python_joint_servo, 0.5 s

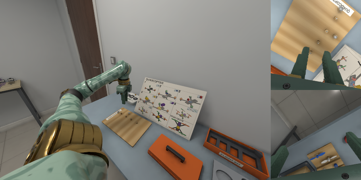R joints 153 80 -139 124 -116 105 -172, 398 -379 137, 0 0 -100, 0 100 0, 110. L joints -29 78 63 109 149 -149 22, 346 542 179, 0 0 -100, 74 67 -1, 27. Torso joints 237. Base. Head 60 26. Camera 156 80 502, 45 78 -44, 86 -50 0
right.servo_j([2.667, 1.393, -2.418, 2.173, -2.026, 1.833, -3.007])
right.gripper.move(0.110)
left.servo_j([-0.503, 1.357, 1.106, 1.895, 2.607, -2.608, 0.385])
left.gripper.move(0.027)
torso.move(0.237)
base.move(0.000, 0.000, 0.000)
head.move(1.044, 0.458)

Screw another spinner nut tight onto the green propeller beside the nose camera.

left.servo_j([-0.393, 1.408, 0.802, 1.708, 2.254, -2.220, 0.159])
head.move(1.043, 0.458)
